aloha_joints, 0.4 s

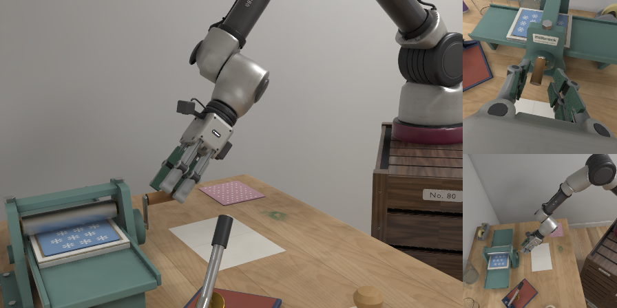R joints -43 40 101 125 12 61, 720 456 124, 41 60 -69, 69 -69 -20, 45. Camera 339 1257 412, 30 -92 -26, -95 -30 -4
[-0.749, 0.695, 1.765, 2.184, 0.202, 1.066, 0.40]

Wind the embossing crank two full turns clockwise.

[-0.742, 0.571, 1.873, 2.094, 0.197, 1.152, 0.76]
